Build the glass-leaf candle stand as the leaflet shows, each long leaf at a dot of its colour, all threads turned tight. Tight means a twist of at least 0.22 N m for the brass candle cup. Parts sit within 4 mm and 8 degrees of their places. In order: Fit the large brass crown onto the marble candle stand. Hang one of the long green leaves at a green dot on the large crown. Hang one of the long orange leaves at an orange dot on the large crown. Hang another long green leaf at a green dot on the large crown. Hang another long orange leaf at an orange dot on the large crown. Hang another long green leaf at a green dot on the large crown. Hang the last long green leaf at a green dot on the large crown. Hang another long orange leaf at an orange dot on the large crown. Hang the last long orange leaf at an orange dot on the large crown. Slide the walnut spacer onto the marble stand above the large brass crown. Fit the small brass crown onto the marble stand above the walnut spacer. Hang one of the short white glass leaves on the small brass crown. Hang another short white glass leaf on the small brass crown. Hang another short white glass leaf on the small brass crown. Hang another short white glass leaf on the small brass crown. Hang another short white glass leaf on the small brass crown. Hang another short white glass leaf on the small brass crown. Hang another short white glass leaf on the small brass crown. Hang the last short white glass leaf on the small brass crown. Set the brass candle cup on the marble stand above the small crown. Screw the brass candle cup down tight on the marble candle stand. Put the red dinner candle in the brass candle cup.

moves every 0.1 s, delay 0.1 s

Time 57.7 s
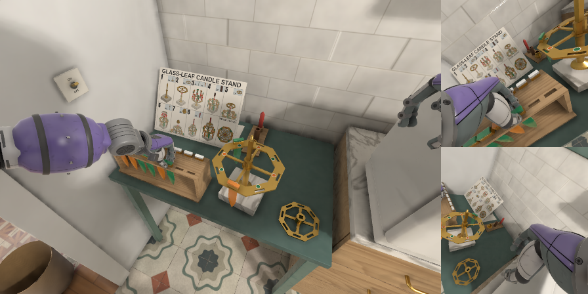C545 R591552320499600499489501599041t515519624i524575625m506575625r490540566e625543240 L457623361500600500461500408007t515464624i523442626m507442626r490460563e400543290

L500482500t501486495m499508496
L500471500r500499497
L500461500e493480497
L500454500m500507497r500499497
L501450500
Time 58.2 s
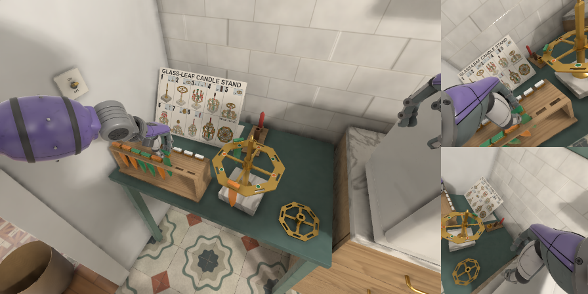C545 R591552320499600499489500599041t515519624i524575625m506575625r490540566e625543240 L457606361500600501461501408007t515465624i523443626m506442625r490459559e397535288

L503452499499499500500
L510456496499497500500r500499498
L517464492499495500500
L528472488500493500500e509489510
L537478485500490500500e516490517
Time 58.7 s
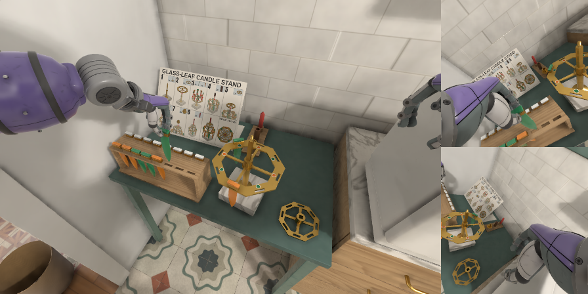C545 R591552320499600499489501599041t515519624i524575625m506575625r490540566e625543240 L465584358500600500468500405007t515464624i523443626m507442625r490457556e397528289

L542482483500489500500e522492522
L545486481500489500500e527494525
L546488480500489500500e533494526
L546491480500488500500e539495527
L548494480500488500500e545496527
